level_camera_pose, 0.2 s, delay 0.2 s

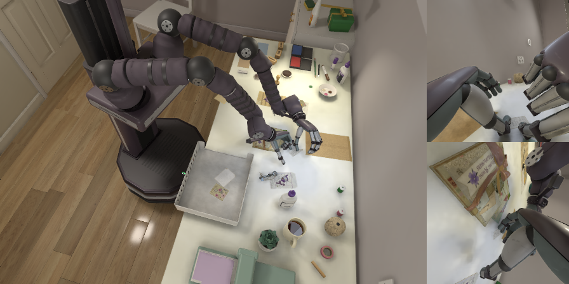R 350 1105 664, 55 67 -50, 48 24 84, 65, tips 15 -13 139, 15 97 141, 7 35 80, -9 32 70, -22 31 63. L 434 1096 684, -6 61 -79, -58 62 53, 56, tips 15 -4 137, 21 -75 141, 4 -75 141, -12 -75 136, -28 -77 121. Camera 1131, 0 83 55, 100 0 0
R588776416555567450548524584065t500500500i500500500m500500500r500500500l500500500 L609774421494561421442562553056t500500500i500500500m500500500r500500500l500500500

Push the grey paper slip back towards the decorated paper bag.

R584774418555568451546525585068i504505500 L609773421495560420441563551061t498505500
